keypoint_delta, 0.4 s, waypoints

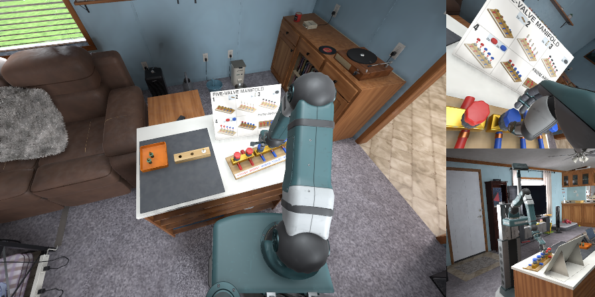R 215 819 576, 0 100 0, 11 0 99, 28, tips 15 26 124, 24 69 125, 6 69 125. Base. Head 0 56. Camera 1744, 0 83 56, 100 0 0

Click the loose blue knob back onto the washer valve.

R500500500503500524497500476t502520496i499490498m500490497 B500500500 E499500
